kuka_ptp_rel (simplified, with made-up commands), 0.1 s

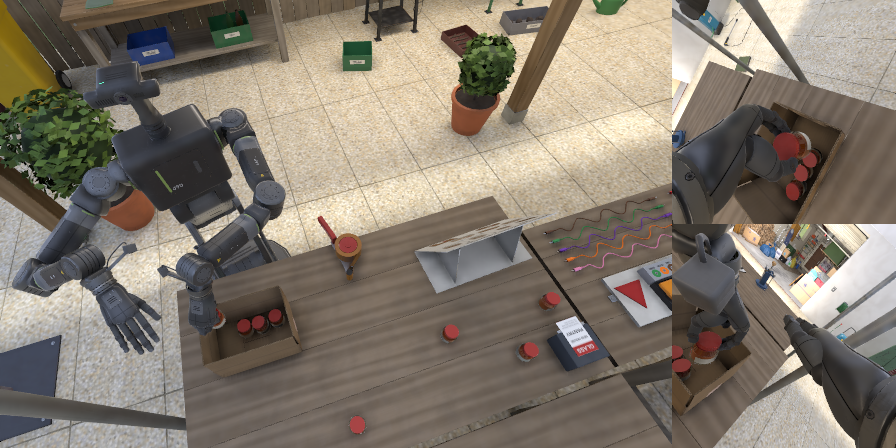R joints 54 61 -31 125 55 -83 39, 469 -271 364, 24 4 -97, 96 13 24, 30, tips 55 104 74, 27 145 96, 5 153 102, -17 142 101, -40 124 85. L joints 83 -4 -74 66 68 -81 21, 497 -134 265, -17 18 -97, -68 69 24, 39, tips 15 -20 124, 24 -73 125, 6 -75 125, -10 -43 56, -22 -42 51. Torso joints 378. Base. Camera 1010 50 1281, -48 25 -84, 54 84 -5

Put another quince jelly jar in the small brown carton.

R: PTP_REL {A1 0.04, A2 0.01, A3 0.02, A4 -0.02, A5 0.05, A6 -0.02, A7 -0.02}
R: GRIP(30.5)
L: PTP_REL {A1 -0.08, A2 -0.14, A3 -3.84, A4 -0.30, A5 1.15, A6 3.38, A7 1.10}
L: GRIP(24.3)
